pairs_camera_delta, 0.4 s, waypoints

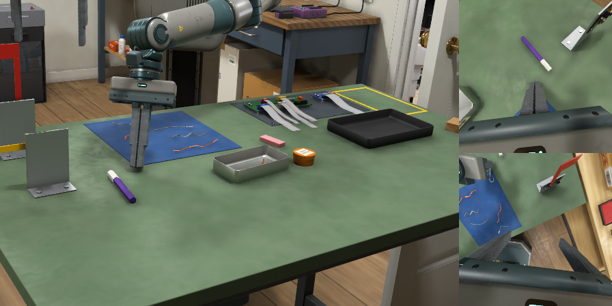R -395 -255 1499, -7 93 37, -100 -7 -1, 128. L -186 17 1367, -8 99 -7, -100 -8 2, 2. Camera 553, 7 -93 -37

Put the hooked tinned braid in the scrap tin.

R: position x=+0 y=+0 z=+0 rotation rx=-0.1 ry=+0.0 rz=+0.0 | L: position x=+2 y=-35 z=-14 rotation rx=-0.1 ry=-0.1 rz=+0.1 grip=-2
